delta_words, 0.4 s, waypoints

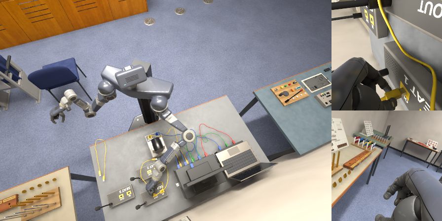R -797 1163 457, -17 88 -44, -87 -34 -35, 18, tips 15 24 124, 15 70 126, 6 44 74, -10 40 66, -21 39 59. L -89 1406 -30, 31 58 -75, 95 -12 29, 2, tips 17 -35 124, 16 -60 125, 7 -45 63, -10 -43 56, -22 -42 51. Base. Camera 1477, 0 90 43, 100 0 0

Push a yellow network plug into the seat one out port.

R right 0 open 1t500500500i500500500m500500500r500500500l500500500 L right 5 down 12 away 1 tipaway 0 close 2t501469486i507533482m500500500r500501500l500500500 B500500500
